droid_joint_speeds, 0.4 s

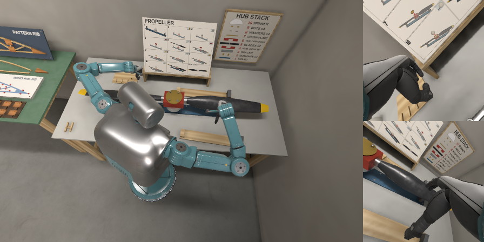R joints 76 69 -38 126 79 -90 35, 450 -289 294, 0 0 -100, 97 26 0, 96, tips 15 -22 118, 21 115 118, 4 117 120. L joints 120 77 -124 114 53 -60 72, 503 418 128, -1 0 -100, -93 -38 1, 13, tips 17 -27 106, 17 -67 108, 7 -44 74. Torso joints 275. Base. Camera -155 -367 1199, 42 23 -88, 55 -83 4

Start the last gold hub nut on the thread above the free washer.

[0.00, 0.00, 0.00, 0.00, 0.00, 0.00, 0.00, 0.00, 0.000, 0.000, 0.000, 0.000, 0.000, 0.000, 0.000, 0.000, 0.000, -0.33, 0.13, -0.03, -0.72, 0.12, 0.70, -0.49, 0.87, 0.000, 0.000, 0.000, 0.000, 0.000, 0.000, 0.000, 0.000, 0.000, 0.000, 0.000, 0.000, 0.000]
